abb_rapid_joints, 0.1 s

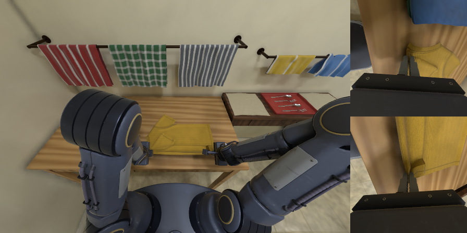R joints 10 19 4 147 -132 22 29, 339 -229 846, 42 0 -91, 91 0 42, 4. L joints -60 40 -53 146 -25 -14 130, 340 158 847, 42 0 -91, 91 -1 42, 4. Torso joints 491. Base. Head 0 49. Camera 50 -1 1502, 66 0 -75, 0 -100 0
T_ROB_R: MoveAbsJ [10.2,19.4,3.5,147.2,-132.2,21.8,28.6], vmax, fine, tool0;
T_ROB_R: g_MoveTo 3.7;
T_ROB_L: MoveAbsJ [-59.9,40.4,-53.4,146.2,-25.2,-13.8,130.1], vmax, fine, tool0;
T_ROB_L: g_MoveTo 3.9;
Set_torso [491.2];
Set_base [0.0,0.0,0.0];
Set_head [0.0,48.8];

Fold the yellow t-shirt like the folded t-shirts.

T_ROB_R: MoveAbsJ [9.2,19.1,2.4,146.8,-130.1,20.9,26.8], vmax, fine, tool0;
T_ROB_R: g_MoveTo 23.7;
T_ROB_L: MoveAbsJ [-59.7,40.4,-53.4,146.2,-25.3,-13.9,130.1], vmax, fine, tool0;
T_ROB_L: g_MoveTo 23.9;
Set_base [0.1,-0.1,0.0];
Set_head [-0.1,48.7];
